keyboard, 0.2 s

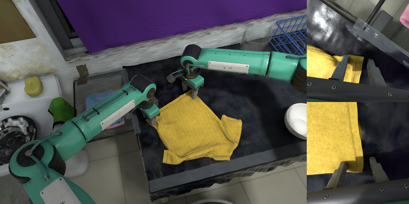R 120 767 523, 5 100 -7, -59 9 80, 51. L -60 767 393, 4 100 -7, -60 8 80, 42. Base. Camera 1536, -5 85 53, 100 6 0

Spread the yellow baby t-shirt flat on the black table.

R> x9 L> x3
